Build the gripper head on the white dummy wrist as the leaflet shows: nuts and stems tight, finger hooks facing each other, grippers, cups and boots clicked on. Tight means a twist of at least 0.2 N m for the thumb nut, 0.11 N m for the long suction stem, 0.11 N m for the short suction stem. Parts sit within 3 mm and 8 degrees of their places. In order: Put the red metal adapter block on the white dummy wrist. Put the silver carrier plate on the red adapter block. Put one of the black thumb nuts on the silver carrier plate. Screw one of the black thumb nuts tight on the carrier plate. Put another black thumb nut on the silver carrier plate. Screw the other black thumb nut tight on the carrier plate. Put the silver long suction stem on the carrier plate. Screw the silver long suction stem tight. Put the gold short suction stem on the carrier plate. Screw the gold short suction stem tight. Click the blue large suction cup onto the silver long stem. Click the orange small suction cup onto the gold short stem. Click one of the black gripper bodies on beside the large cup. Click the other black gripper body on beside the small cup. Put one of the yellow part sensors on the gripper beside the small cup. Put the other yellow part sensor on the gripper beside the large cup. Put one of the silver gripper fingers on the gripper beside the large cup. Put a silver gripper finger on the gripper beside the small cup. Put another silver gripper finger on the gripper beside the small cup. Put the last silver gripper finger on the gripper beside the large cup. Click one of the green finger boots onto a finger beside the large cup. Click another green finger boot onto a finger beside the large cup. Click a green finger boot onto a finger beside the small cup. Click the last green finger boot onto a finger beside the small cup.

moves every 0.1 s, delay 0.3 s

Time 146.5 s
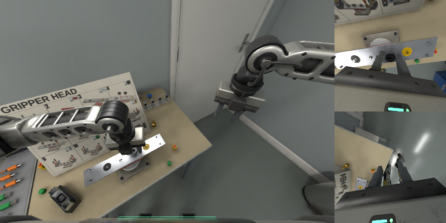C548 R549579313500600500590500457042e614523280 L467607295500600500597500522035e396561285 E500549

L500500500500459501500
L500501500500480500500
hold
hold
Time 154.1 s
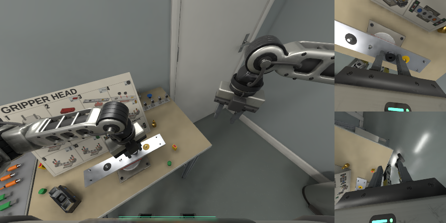C548 R549579313500600500590500457042e614523280 L467607295500600500571500571035e397565283 E500549

L500500500500500500465
hold
L500500499
hold
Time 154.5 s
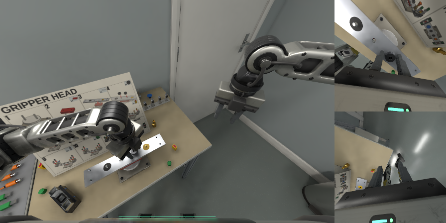C548 R549579313500600500590500457042e614523280 L467607295500600500548500588035e398566282 E500549

L500500499500504500500
L500500499500523500500
L500500499500543500500
L500500499500552500500
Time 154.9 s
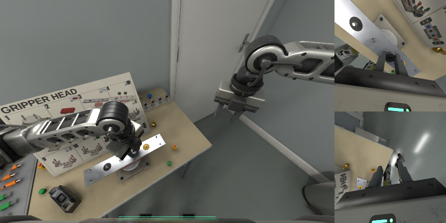C548 R549579313500600500590500457042e614523280 L467607295500600500549500587025e398566282 E500549

L500500499500554500500
L500500499500554500500
L500500499500554500500
L500500499500555500500
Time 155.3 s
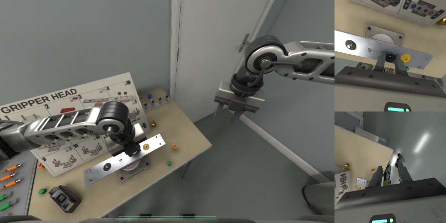C548 R549579313500600500590500457042e614523280 L467607295500600500590500543025e397563283 E500549

L500500499500555500500e498487506
L500500499500555500500
L500500499500554500500
L500500499500554500500
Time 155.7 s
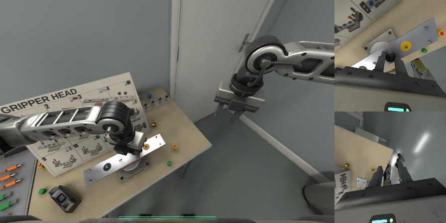C548 R549579313500600500590500457042e614523280 L467607295500600500593500464025e396559286 E500549

L500500499500555500500
L500500499500555500500
L500500499500554500500
L500500499500554500500e500488505
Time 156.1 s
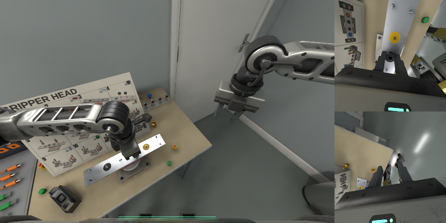C548 R549579313500600500590500457042e614523280 L467607295500600500539500408025e396554288 E500549

L500500499500554500500
L500500499500555500500
L500500499500555500500
L500500499500554500500
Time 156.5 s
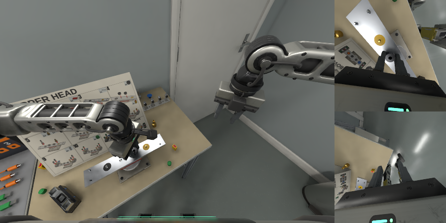C548 R549579313500600500590500457042e614523280 L467608295500600500460500408025e396550290 E500549

L500500499500554500500
L500500499500554500500
L500500499500555500500
L500500499500555500500
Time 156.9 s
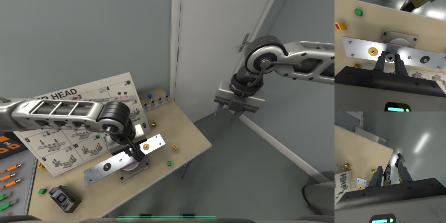C548 R549579313500600500590500457042e614523280 L467608295500600500406500465025e396546291 E500549

L500500499500554500500e501488504
L500500499500554500500
L500500499500554500500
L500500499500554500500
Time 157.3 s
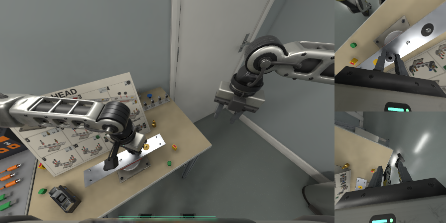C548 R549579313500600500590500457042e614523280 L467608295500600500410499544025e396543292 E500549

L500500499500551500500
L500500499500532500500
L500500499500512500500
hold
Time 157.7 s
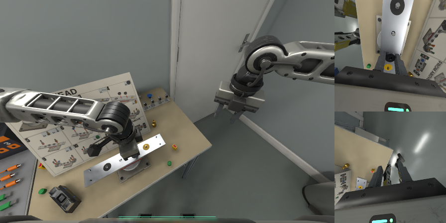C548 R549579313500600500590500457042e614523280 L467608295500600500469500595025e397539294 E500549

hold
L500500499500500500514
L500500499500500500510
L500500500
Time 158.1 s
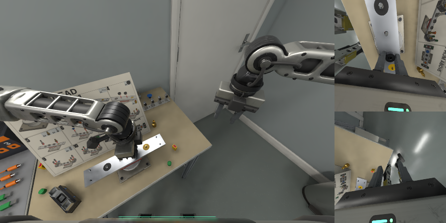C548 R549579313500600500590500457042e614523280 L467608295500600500488500599025e397538294 E500549

hold
L500500501500496500500
L500500501500477500500
L500500500500457500500
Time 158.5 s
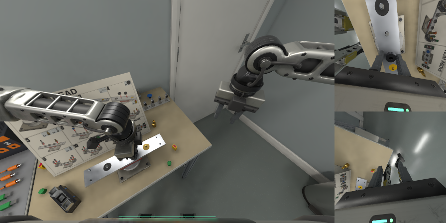C548 R549579313500600500590500457042e614523280 L467608295500600500488500599035e397538294 E500549

L500500500500448500500
L500500500500447500500
L500500500500446500500e499506498
L500500500500446500500
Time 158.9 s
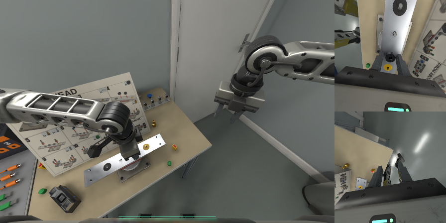C548 R549579313500600500590500457042e614523280 L467608295500600500448500585035e397540294 E500549

L500500500500446500500
L500500500500446500500
L500500500500446500500
L500500500500446500500
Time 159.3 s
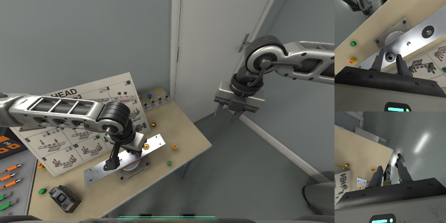C548 R549579313500600500590500457042e614523280 L467608295500600500402500521035e396543292 E500549

L500500500500447500500
L500501500500447500500e499507497
L500501500500446500500
L500500500500446500500
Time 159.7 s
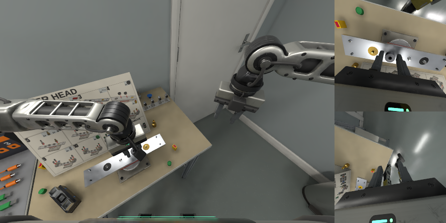C548 R549579313500600500590500457042e614523280 L467608295499600500417499444035e396547291 E500549

L500500500500446500500
L500500500500446500500
L500500500501446500500
L500500500501447500500e500506497
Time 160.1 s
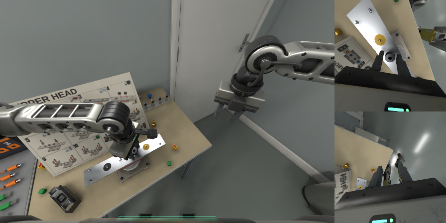C548 R549579313500600500590500457042e614523280 L467608295500600499483499401035e396551289 E500549

L500500500500447500500
L500500500500446500500
L500500500500446500500
L500500500500446500500
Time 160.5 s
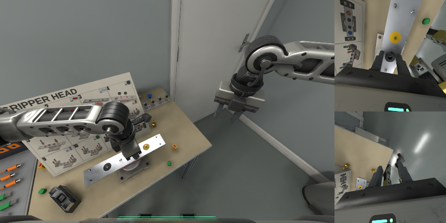C548 R549579313500600500590500457042e614523280 L467608295500600500560500420035e395554288 E500549

L500500500500446500500
L501500500500447500500
L501500500500447500500
L500500500500446500500e502508496
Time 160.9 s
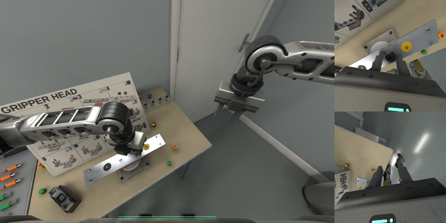C548 R549579313500600500590500457042e614523280 L467608295500600500599500488035e396559286 E500549

L499500500500446500500
L500500500500450500500
L500500500500469500500
L500500500500489500500
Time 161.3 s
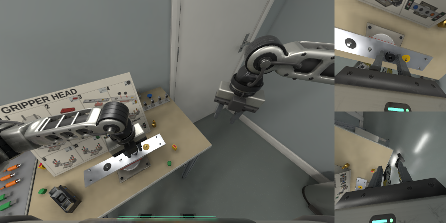C548 R549579313500600500590500457042e614523280 L467608295500600500577500563035e397564283 E500549

hold
L500500500500500500465
hold
hold
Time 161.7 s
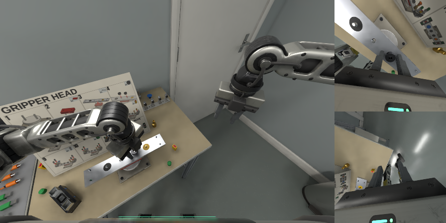C548 R549579313500600500590500457042e614523280 L467608295500600500548500588035e398566282 E500549

hold
L500500499500504500500
L500500499500523500500
L500500499500543500500
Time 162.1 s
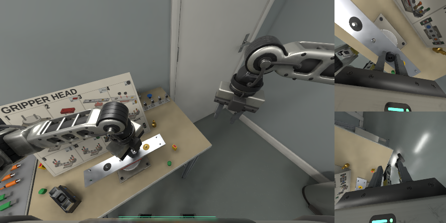C548 R549579313500600500590500457042e614523280 L467608295500600501548499588025e398566282 E500549

L500500499500552500500
L500500499500554500500
L500500499500554500500
L500500499500554500500
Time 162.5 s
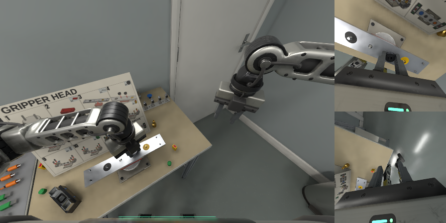C548 R549579313500600500590500457042e614523280 L467608295500600500580499560025e397564283 E500549

L500500499500554500500
L500500499500555500500e499487507
L500500499500555500500
L500500499500554500500
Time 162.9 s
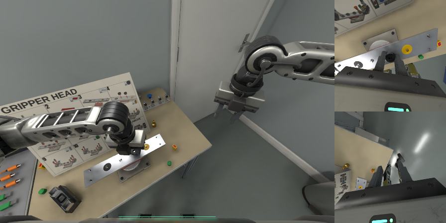C548 R549580313500600500590500457042e614523280 L467608295501600500599499484025e396560285 E500549

L500500499500554500500
L500500499500554500500
L500500499500554500500
L500500499501554500500
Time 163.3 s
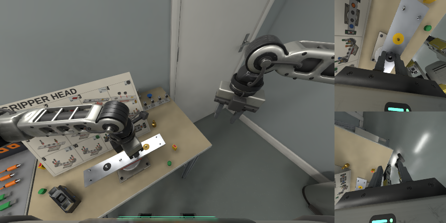C548 R549579313500600500590500457042e614523280 L467608295500600500556499417025e396555287 E500549

L500500499500554500500e500488505
L500500499500554500500
L500500499500553500500
L500500499500553500500
